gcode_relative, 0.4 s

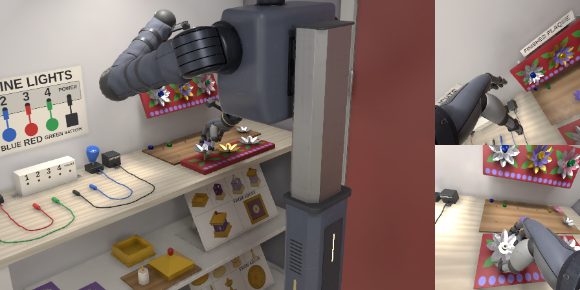R 447 -118 63, 17 39 -91, 92 -38 0, 43, tips 15 7 124, 15 85 125, 6 44 70, -10 41 62, -21 40 55. L 590 -17 314, 0 0 -100, -100 0 0, 96, tips 15 12 123, 21 -106 124, 4 -106 125, -13 -107 122, -28 -104 102. Base. Camera -789 971 683, 69 -64 -35, -69 -73 -2

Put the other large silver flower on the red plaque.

T1 G91 G1 X0.1 Y0.4 Z-5.5 A-1.8 B0.9 C-0.5 S28.2
